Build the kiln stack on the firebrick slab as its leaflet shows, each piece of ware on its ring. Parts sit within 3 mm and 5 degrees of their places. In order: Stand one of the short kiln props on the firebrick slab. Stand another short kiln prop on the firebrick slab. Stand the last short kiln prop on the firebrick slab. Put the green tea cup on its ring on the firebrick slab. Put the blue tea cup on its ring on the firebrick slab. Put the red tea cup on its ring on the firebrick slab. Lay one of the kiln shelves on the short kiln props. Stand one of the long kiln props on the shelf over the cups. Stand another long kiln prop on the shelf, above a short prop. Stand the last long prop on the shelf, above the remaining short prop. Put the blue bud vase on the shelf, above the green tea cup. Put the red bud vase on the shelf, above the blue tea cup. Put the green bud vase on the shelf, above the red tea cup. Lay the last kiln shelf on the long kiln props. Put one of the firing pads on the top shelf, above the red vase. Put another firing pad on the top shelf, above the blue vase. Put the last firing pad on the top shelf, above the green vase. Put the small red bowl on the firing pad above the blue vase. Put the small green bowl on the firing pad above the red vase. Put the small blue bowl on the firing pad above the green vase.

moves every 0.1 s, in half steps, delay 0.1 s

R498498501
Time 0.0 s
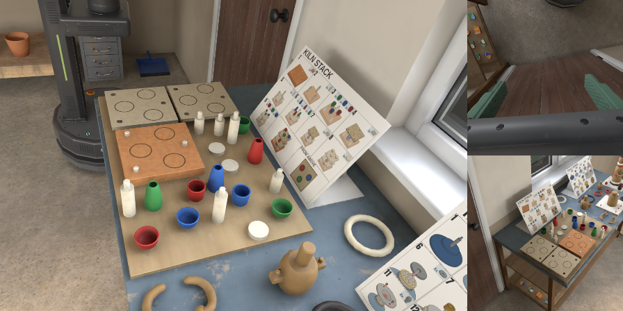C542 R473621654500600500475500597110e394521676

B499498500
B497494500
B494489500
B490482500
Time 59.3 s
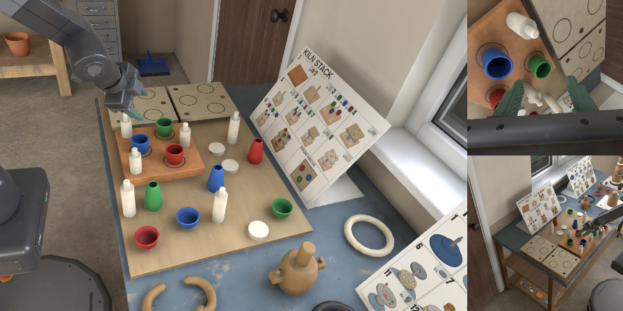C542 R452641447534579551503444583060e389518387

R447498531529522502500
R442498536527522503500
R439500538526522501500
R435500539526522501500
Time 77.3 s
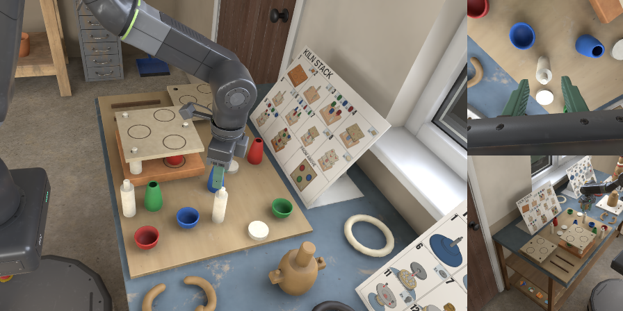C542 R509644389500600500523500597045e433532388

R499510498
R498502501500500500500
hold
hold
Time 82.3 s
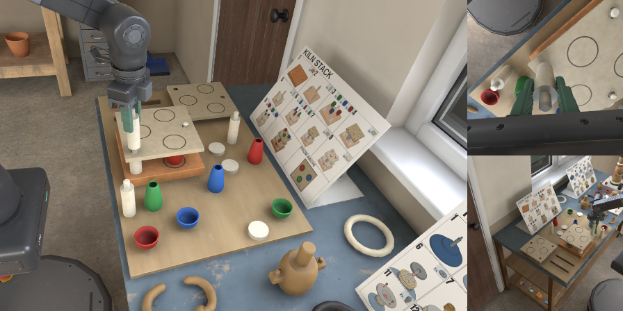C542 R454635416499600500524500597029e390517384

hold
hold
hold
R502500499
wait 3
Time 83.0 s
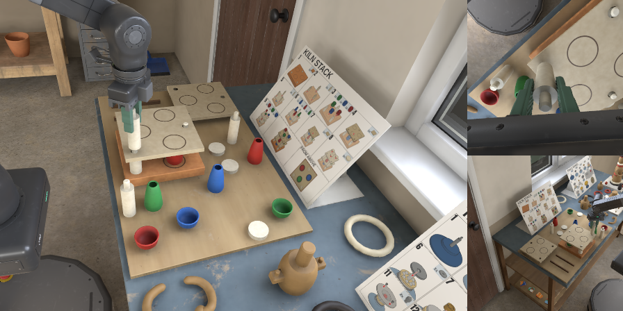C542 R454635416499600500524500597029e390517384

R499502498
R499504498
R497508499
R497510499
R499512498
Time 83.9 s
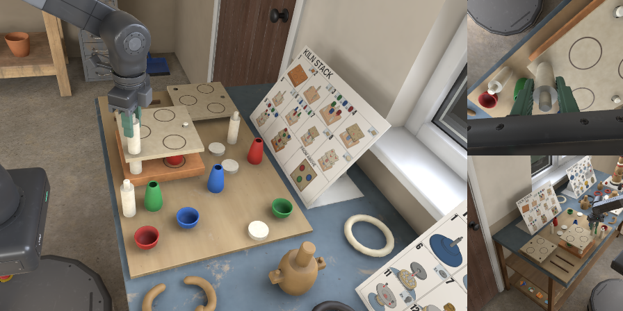C542 R454638416499600500524500597029e392518386

hold
hold
hold
hold
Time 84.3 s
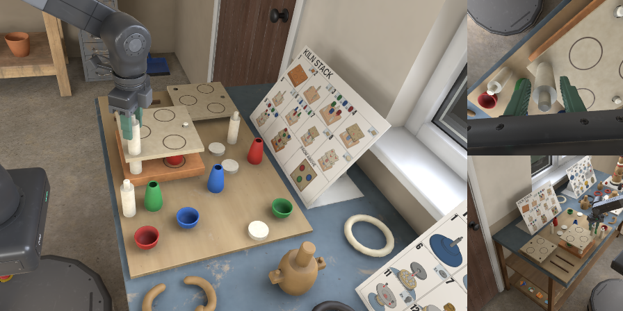C542 R454639416499600500524500597043e392518386

R499498498
R499488498
R499474498
R500452496
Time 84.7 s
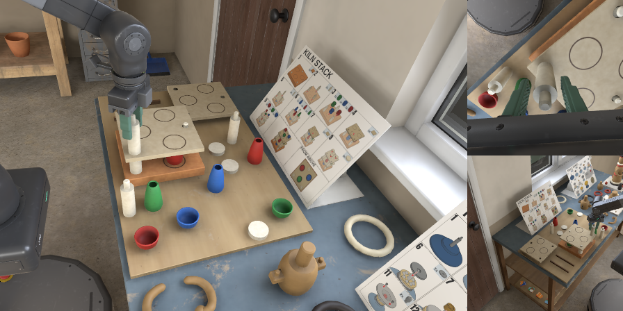C542 R454638416499600500524500597043e392518386

R501434490
R501434474
R502448452
R504472428
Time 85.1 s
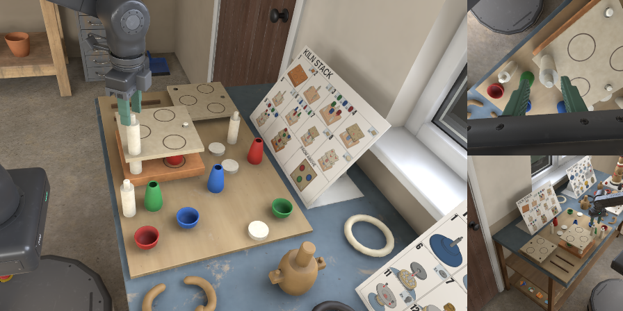C542 R454625414499600500524500597043e384517379

R505498414499500498500
R505526411
R505548418
R504570440
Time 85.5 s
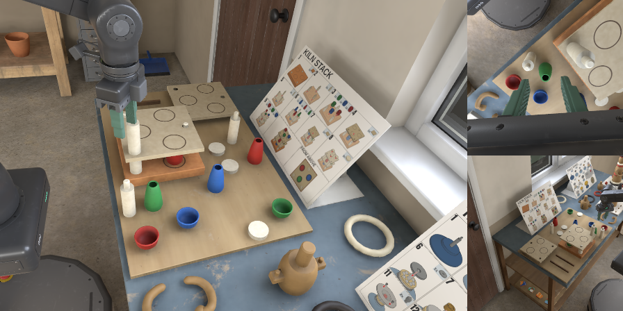C542 R455624396500600501524499597043e379517375

R504582463
R502578483
R500564496
R498544501
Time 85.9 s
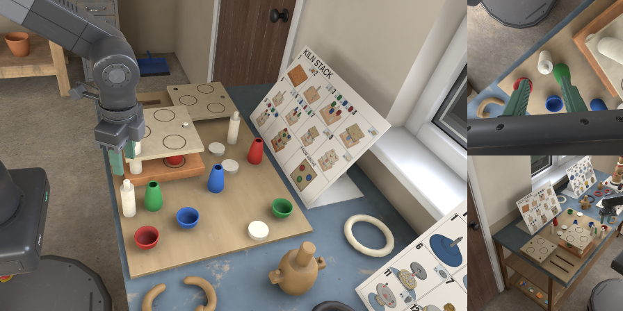C542 R456640387500600500524500597043e389517379

R498526501
R500512500
hold
hold
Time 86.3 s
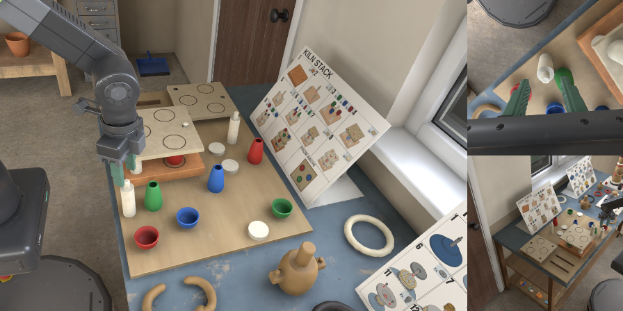C542 R455647387500600500524500597043e396518382

hold
R500508500
R500520500
R498538501501500502500
R498552501
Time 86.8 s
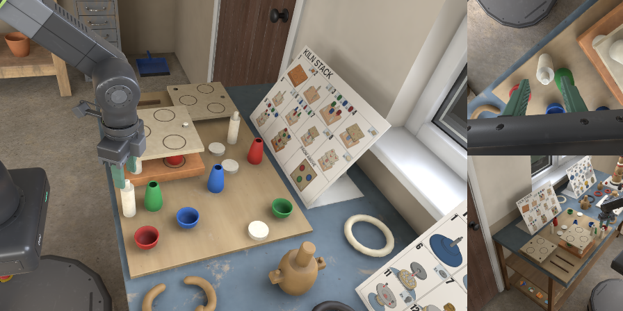C542 R456649387500600500524500597043e398518382

R500554500
R500546500
R497532499
R497518499
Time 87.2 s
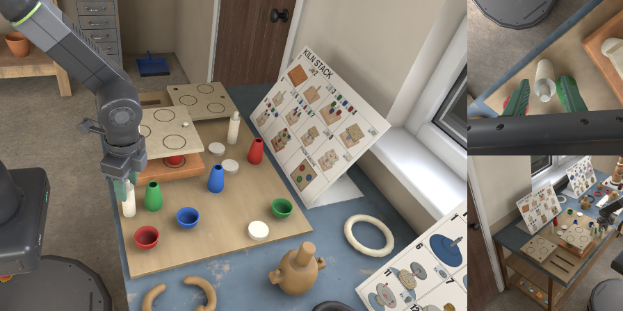C542 R456660387499600500524500597043e409521387

R500508500
R500502500
hold
R498498501502500499480
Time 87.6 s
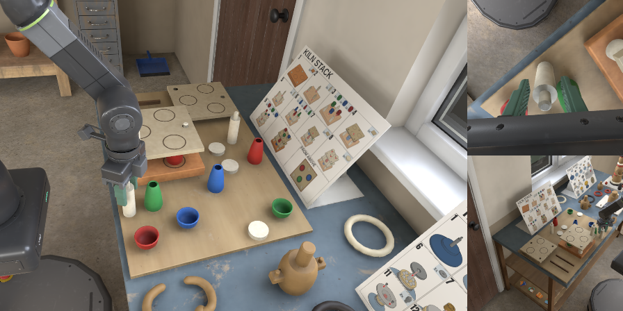C542 R455663387499600500524500597043e412522388

hold
hold
R499500498
hold
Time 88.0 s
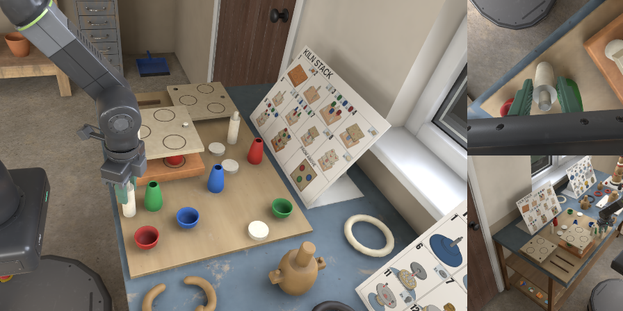C542 R455663387500600501524499597029e412522388

hold
R500498500498500501493
R500488500498500501504
R500472500
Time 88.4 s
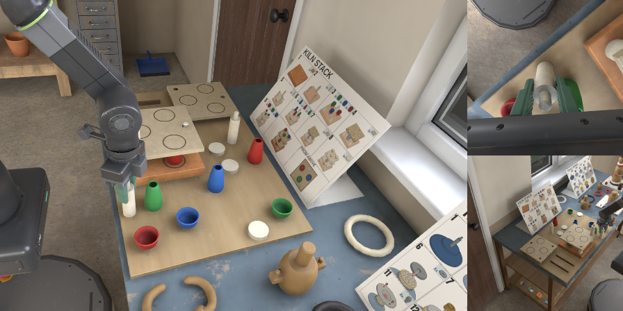C542 R455662387499600500524500597029e412522388

R499448498
R497424499
R497406499
R500396500
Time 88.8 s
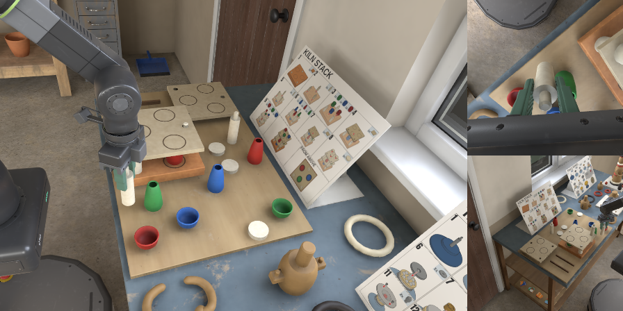C542 R455649387499600501524500597029e401519384

R500392500
R497392499500500500500
R498394501
R498400508
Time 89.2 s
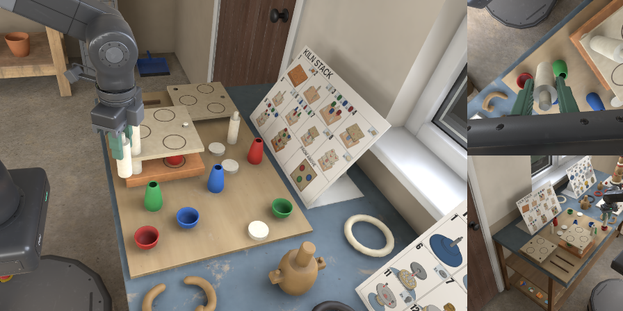C542 R455626387500600501524499597029e381517376

R494414529
R488432554
R483454577
R477474595
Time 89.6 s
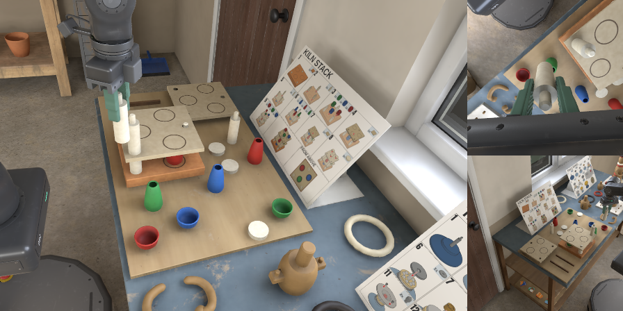C542 R453608396500600500524500597029e371517371

R475490603
R475500608
R475506608
R475508608
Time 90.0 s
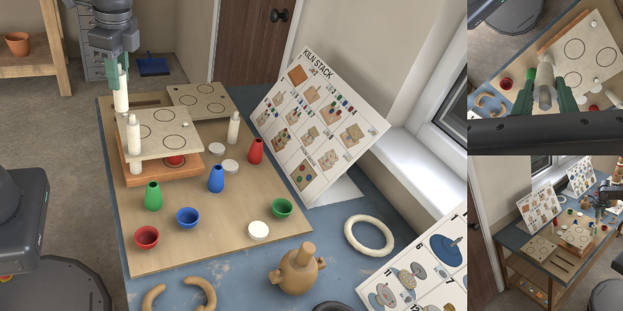C542 R448606418500600500524500597029e374517371

R477512606
R477520602
R477536595
R479554582
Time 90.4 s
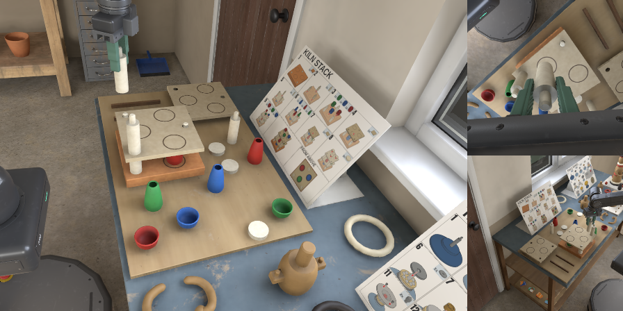C542 R443609440500600500524500597029e381517378

R487572556
R495584531
R498580513
R498568501502500499500
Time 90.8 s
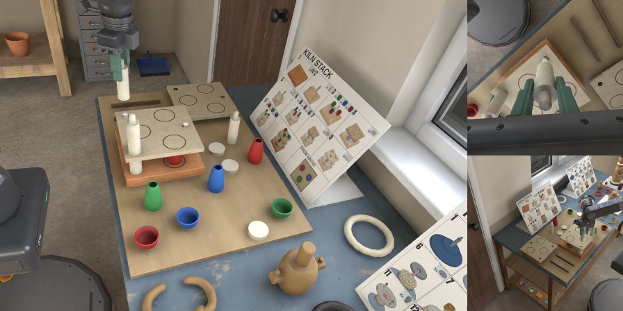C542 R440625451499600500524500597029e388518390

R500546496
R501526497
R501510497
R499502498
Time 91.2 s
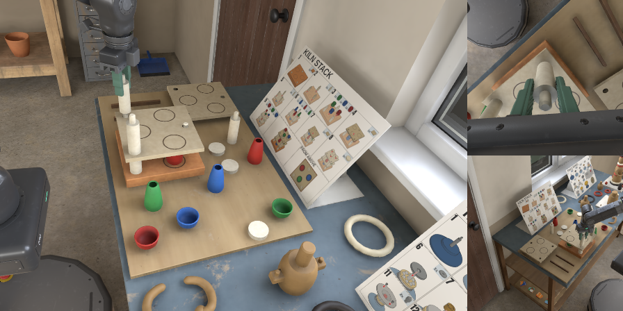C542 R440634451500600501524499597029e391519396

hold
hold
R501502497
R501506497498500501500
R499508498
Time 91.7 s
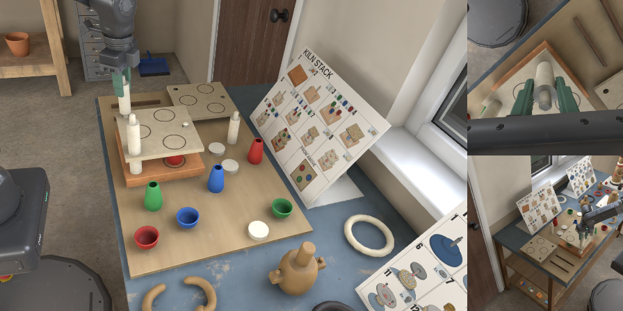C542 R440635451500600501524499597029e391519396

R499508498
R499510498
R499512498
R499508498
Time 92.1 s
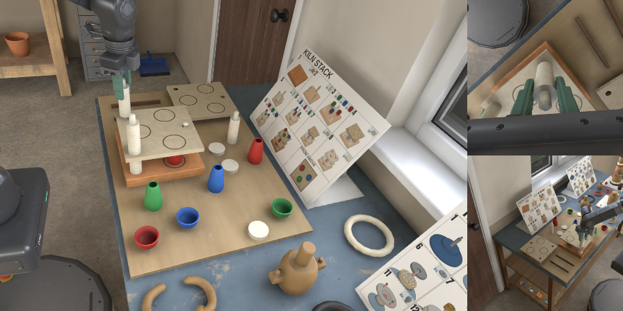C542 R440637451499600500524500597029e392520398

R501504497500500500514
hold
R500500500
hold
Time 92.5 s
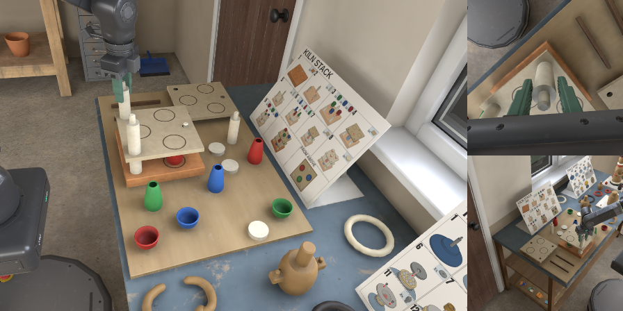C542 R440638451499600500524500597043e393520399

R499498498
R501488497
R501474497
R504454500
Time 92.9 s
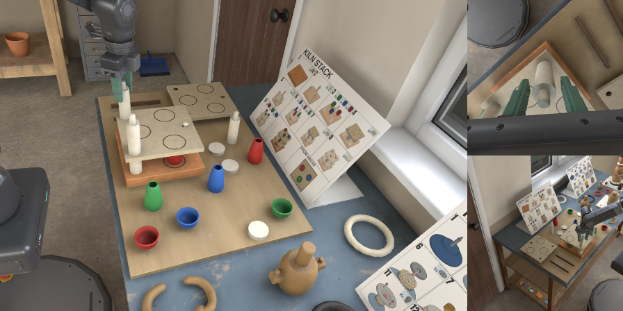C542 R440637451499600500524500597043e392520399

R510440501
R530442503
R551458507
R575482514
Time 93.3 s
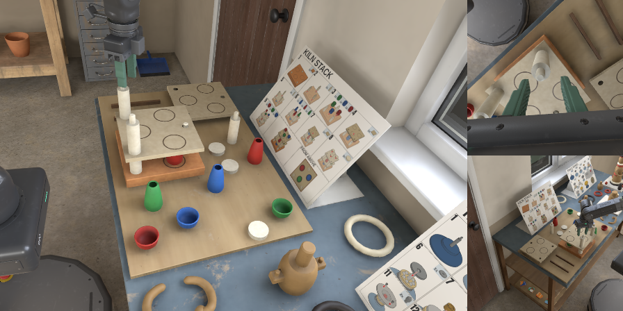C542 R445625452499600500524500597043e390519394

R594502517
R599516518
R598526517
R597530515
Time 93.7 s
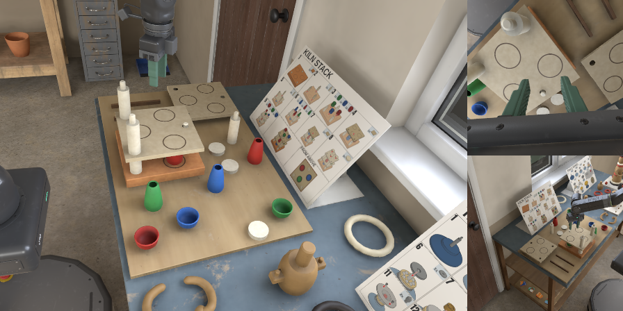C542 R465626456499600500524500597043e401522403

R596530518
R596530518
R595530516
R595530516
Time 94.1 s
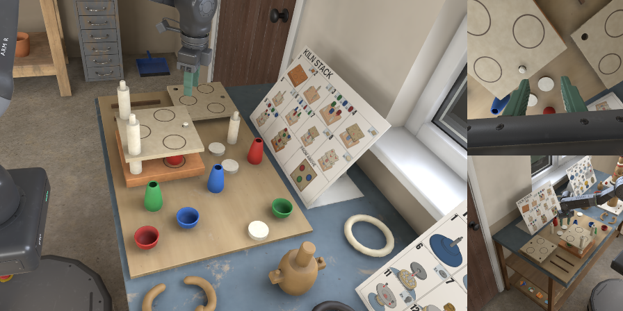C542 R487633460499600500524501597043e417530413

R595530516
R591532516
R585532515
R569530510
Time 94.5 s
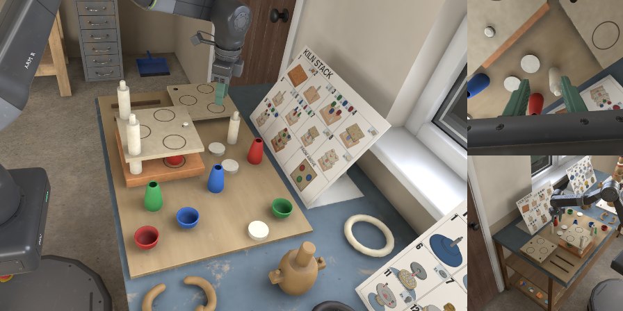C542 R507640464499600500524501597043e432542421

R552526506
R530520503
R512516500
R502508499
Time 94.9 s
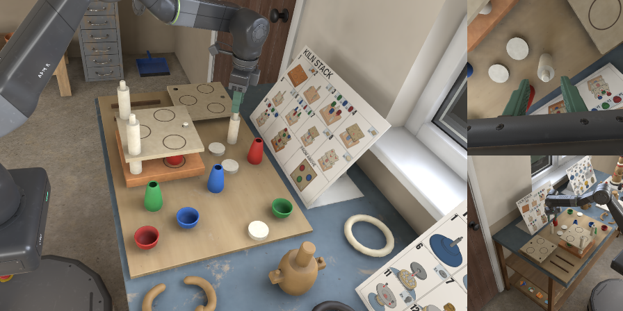C542 R517646465499600500524500597043e442552425

hold
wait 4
R496496498
hold
R498498497
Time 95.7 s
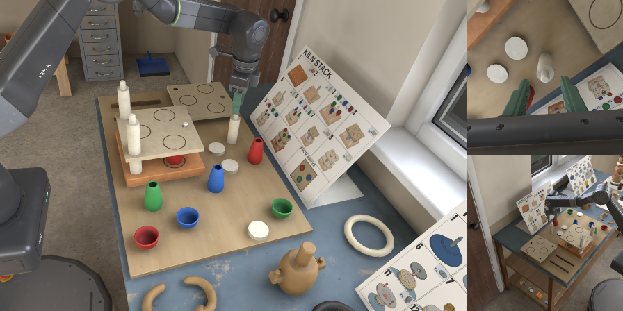C542 R517647465499600500524500597043e442552425

hold
hold
R499506498
R499518498
R497538499
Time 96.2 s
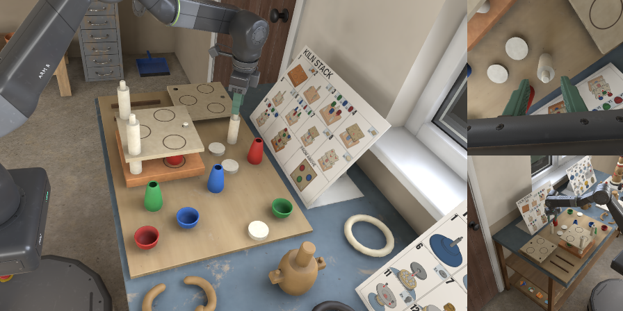C542 R517647465499600500524500597043e442552426

R497552499
R499554498
R499546498
R499532498502500499500
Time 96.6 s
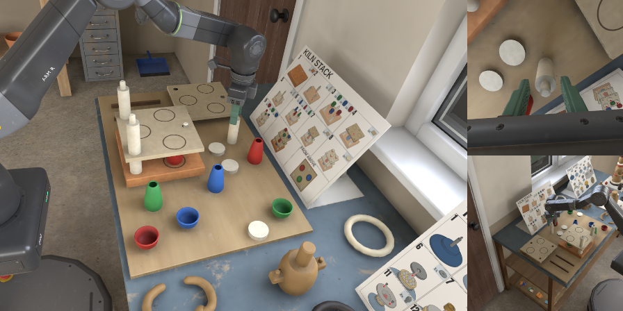C542 R517658465499600500524500597043e444556428

R499518498
hold
R499502498
R499498498500500500480
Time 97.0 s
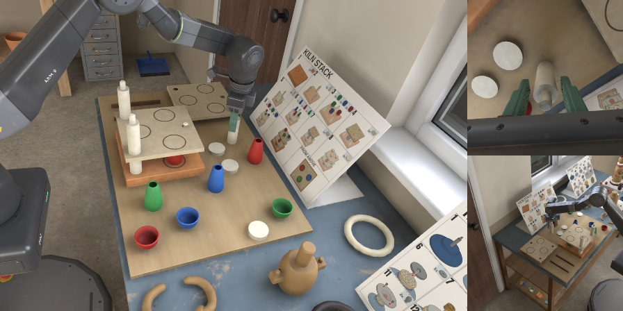C542 R517663465500600500524500597043e446558428

hold
hold
hold
hold
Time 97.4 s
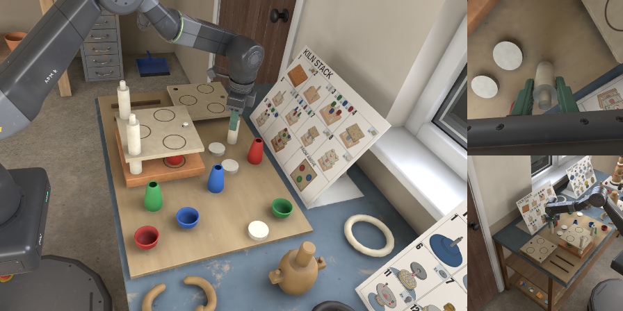C542 R517663465500600500524500597029e446558429

hold
R499496498500500500494
R499486498
R495472496
R482448490
R469428483
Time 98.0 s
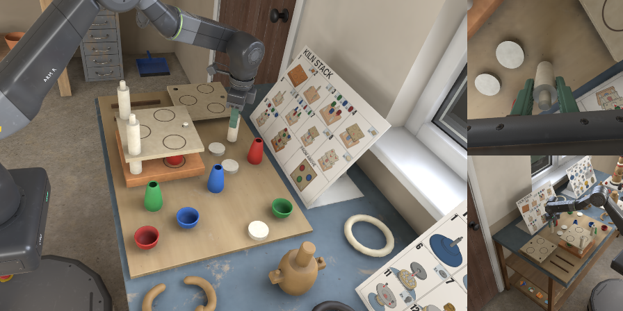C542 R517659465499600500524500597029e445557428

R450420474
R434422462
R422430458
R418438455
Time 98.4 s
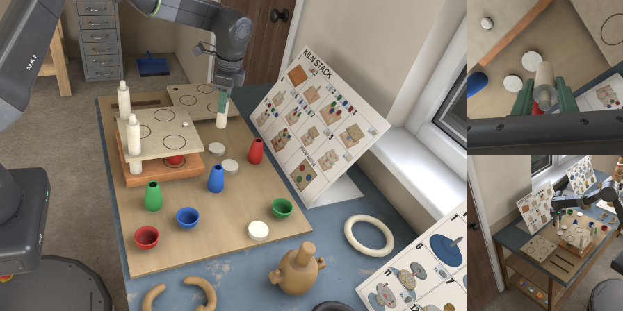C542 R505643459500600500524500597029e434543421

R418446455
R421456456
R432474463
R447494473
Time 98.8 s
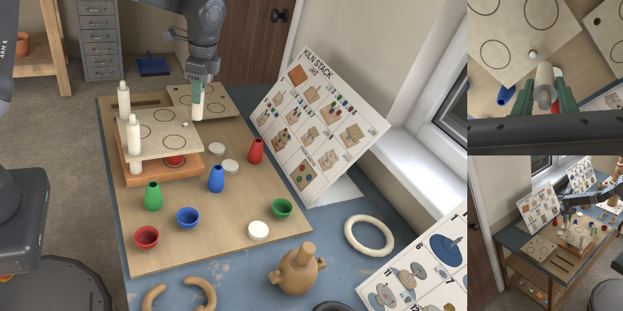C542 R488632450500600500524500597029e419530410

R469508483
R487514494
R496510498
hold
